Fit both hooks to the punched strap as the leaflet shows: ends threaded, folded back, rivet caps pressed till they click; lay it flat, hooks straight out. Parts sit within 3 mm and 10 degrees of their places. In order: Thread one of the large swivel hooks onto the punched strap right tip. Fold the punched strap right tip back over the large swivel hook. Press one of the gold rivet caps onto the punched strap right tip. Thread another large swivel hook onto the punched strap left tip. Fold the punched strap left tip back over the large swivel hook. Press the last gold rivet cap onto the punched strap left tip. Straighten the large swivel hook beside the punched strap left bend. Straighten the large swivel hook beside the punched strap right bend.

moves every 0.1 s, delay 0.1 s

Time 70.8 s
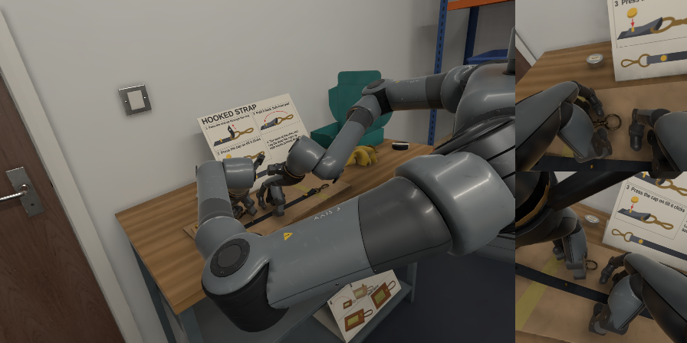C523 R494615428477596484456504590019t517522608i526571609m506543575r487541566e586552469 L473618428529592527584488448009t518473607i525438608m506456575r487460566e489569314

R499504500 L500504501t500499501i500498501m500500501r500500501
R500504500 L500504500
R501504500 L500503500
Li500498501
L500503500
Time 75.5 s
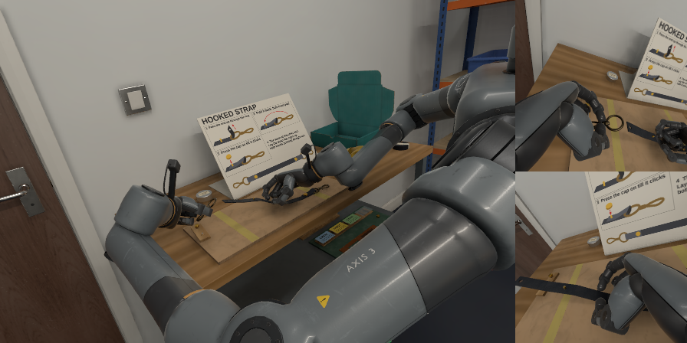C523 R494609430433559454452513587005t517530608i525558609m506545564r486543556e615568474 L455596399565557550572474436000t517465607i525446609m506456566r487458558e495573291

R500499499500499500500e503505499 L511502509502503501500
Re503507498 L515504513502504501500
L515506512
L515507511
L515508510
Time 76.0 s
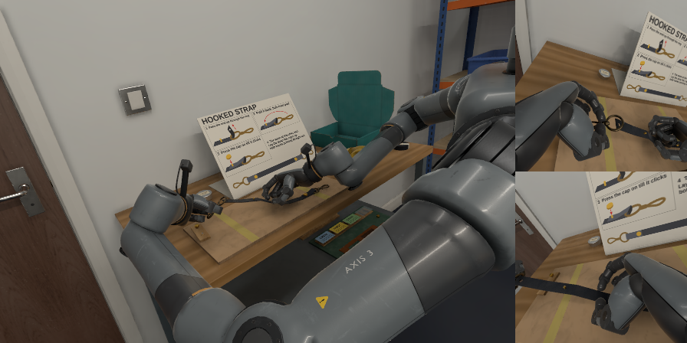C523 R494608429433559454451513586005t517530608i525558609m506545564r486543556e616570473 L461598404567557548570475433000t517465607i525446609m506456568r487459560e496575293

R500501500501500499500 L514509509500500501500
R499502500503500496500e494499500 L512512507498500503500
R498504499505500492500 L509514505496500506500
R497505497507500489500 L505515502495500508500
R497506497509500487500t502506497 L503516501494500509500
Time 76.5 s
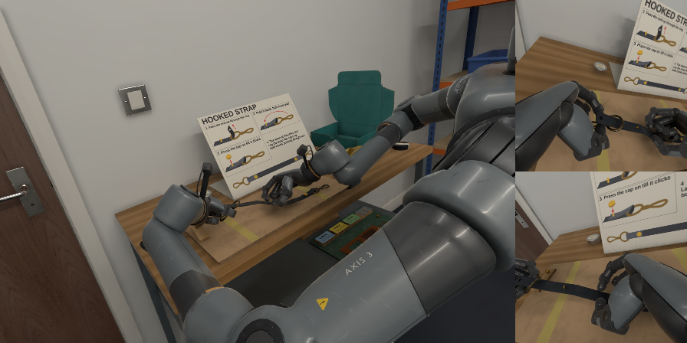C523 R494610429439566457452512587005t517530608i525558609m506545564r486543556e613569474 L467605408563563546571477433000t517465607i525446609m506456568r487459560e496577293

R498507498510500486500t502507497i500494497 L500516500493499510500
R498507498510500486500t502508496i500493496 L499515499492500510500
R498507498511500486500t502509496i499492496 L499514498491500511500
R498507498511500486500t502510496i499491495 L499513498492500512500
R499507498510500486500t502511495i499490494 L500512499492500512500
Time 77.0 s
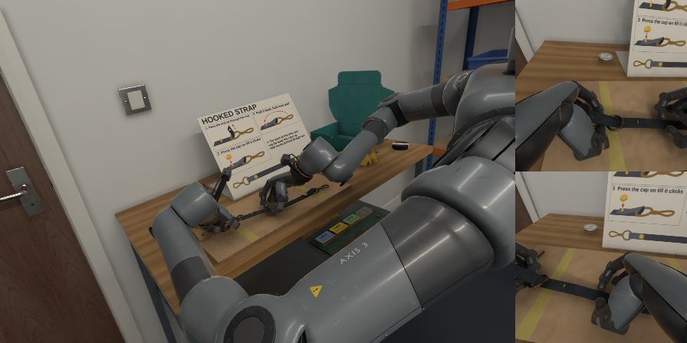C523 R493614429459586472455508589005t517530608i525558609m506545564r486543556e600564472 L467614407550579535575482436000t517465607i525446609m506456568r487459560e495573292

R499506498508500488500t502510496i499491495 L500511499492500511500
R499504499507500490500t502511495i499490494 L500508500493500509500
R499504500505500493500t502508497i500493496e486493495 L501506500494500508500
R499503499503500496500t502505497i500495497 L501503500496500506500
R500502500502500498500 L500501500497500503500
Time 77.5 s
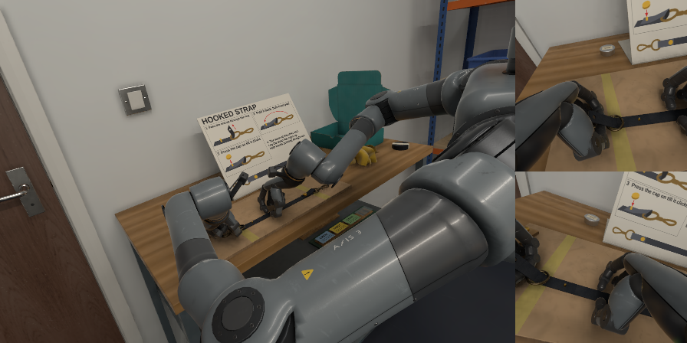C523 R493617429476595483456505590005t517530608i525558609m506545564r486543556e589561469 L466619406534591524577488437000t517465607i525446609m506456568r487459560e492569294

Rt502506498i500494497 L500500500
Rt501507497i499493496
Rt501508497i499492496
Rt501509496i499491495
Rt501505499i500496498 L499500500t501499499i500501499
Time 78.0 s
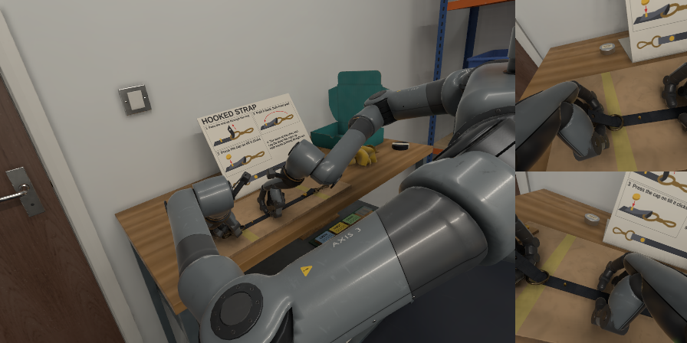C523 R493617429477596484456504590005t518530607i525558609m506545564r486543556e587560468 L466619405533592523577488438000t517465607i525446609m506456568r487459560e492568294

Rt501500500i500499500 L498501500t501500500i500501500
Rt500499500i500501500 Lt500501500i500499500
Rt500498500i500502500
R500499500t500497500i500503500 L499499500
R500494500t500496500i500504500 L499496499t500501500i500499500
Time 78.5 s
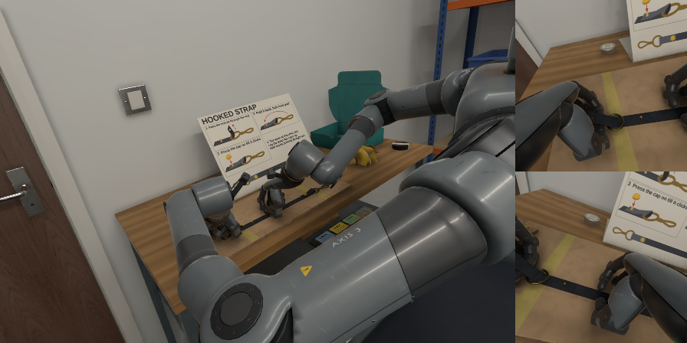C523 R493618429477596484456504590007t518529607i525559609m506545564r486543556e587560468 L466619405533592522577487438000t518466607i525446609m506456568r487459560e492568294

R494486498499499500500t500496500i501508500m500499504r500499504 L495494496501500498500
R486478496499498500500t500499501i501506500m500500506r500499505 L489493491501501494500t500499500i500498500m500500502r500501502
R475475493499497501500m500500506r500499505 L482493484501502491500t500498500i500498500m500500504r500501504
R465478491499497501500t500501500m500500506r500499505 L476491477501503490500m500500505r500501505
R459483490499496501500m500499505r500499505 L476491476501502491500m500500504r500500504
